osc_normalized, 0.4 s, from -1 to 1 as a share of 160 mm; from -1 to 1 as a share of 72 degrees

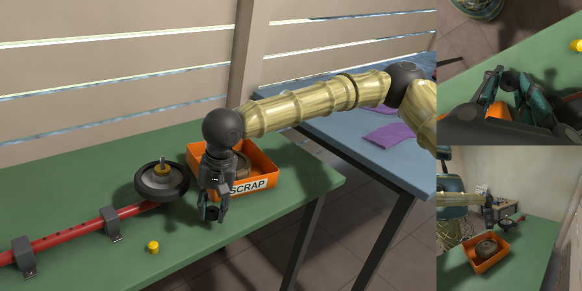R 650 -232 57, 1 0 -100, 89 45 1, 33. Camera 347 275 628, 43 -72 -54, -82 -56 9

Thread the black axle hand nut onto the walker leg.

[0.136, 0.032, 0.453, 0.001, -0.001, 0.472, 0.98]
